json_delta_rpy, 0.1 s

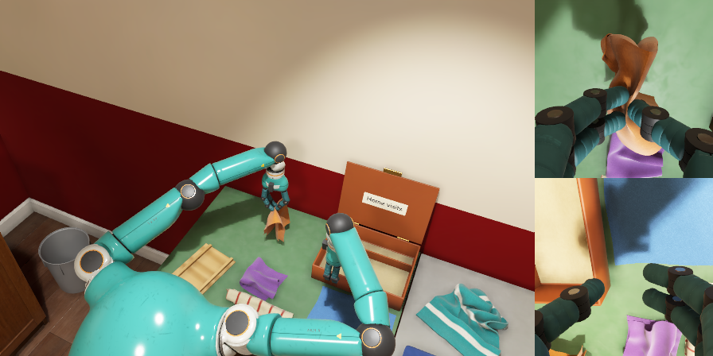R 433 -369 177, 17 0 -98, -98 4 -17, 31, tips 0 -25 145, 12 23 146, -12 23 146. L 615 -83 161, -1 -1 -100, 5 -100 1, 0, tips 0 11 146, 12 -4 147, -12 -5 147. Base. Camera -461 -559 1336, 68 32 -66, 43 -90 0

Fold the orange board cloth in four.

{"right": {"position": {"x": -1.4, "y": -1.7, "z": -0.1}, "grip": 0.25}, "left": {"position": {"x": -1.0, "y": -2.1, "z": -0.2}, "rotation": {"roll": 0.0, "pitch": 0.1, "yaw": -0.2}}}
